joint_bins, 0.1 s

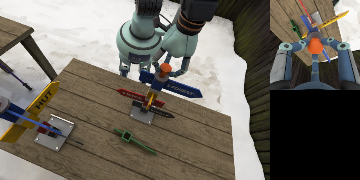R joints -6 2 106 -1 65 -96, 396 44 419, -1 0 -100, -23 97 0, 36, tips 0 -25 146, 24 12 146, -22 13 146. Torso joints 276. Base. Camera 674 -98 727, -51 10 -86, -1 99 13

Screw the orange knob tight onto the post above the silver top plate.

128 128 128 128 128 169 38 128 126 130 130 129 130 126 129 130 128 128 128 128
